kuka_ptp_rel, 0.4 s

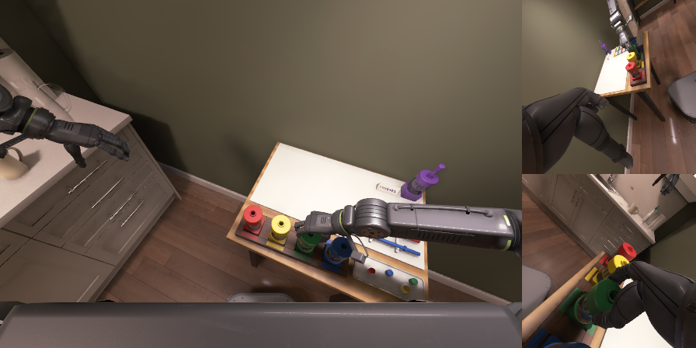R joints 61 67 -107 129 52 -29 1, 311 -146 967, -3 0 -100, 33 94 -1, 51, tips 12 8 104, 20 71 105, 5 72 105, -8 35 48, -18 35 43. L joints -49 98 42 95 130 -68 -74, 437 391 1168, 0 1 -100, -26 97 1, 81, tips 13 10 103, 18 -89 104, 3 -90 105, -11 -90 102, -24 -88 86. Torso joints 898. Base. Head 0 55. Camera 124 1 1557, 57 0 -82, 0 -100 0

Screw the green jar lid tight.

R: PTP_REL {A1 -20.67, A2 -6.88, A3 13.69, A4 6.71, A5 -31.94, A6 -33.34, A7 48.83}
R: GRIP(36.4)
R: SET_thumb({thumb_x 0.1, thumb_y -2.4, thumb_z 2.0})
R: SET_index({index_x 0.3, index_y 1.0, index_z 0.9})
L: PTP_REL {A1 0.05, A2 0.04, A3 0.01, A4 0.16, A5 -0.08, A6 0.07, A7 0.20}
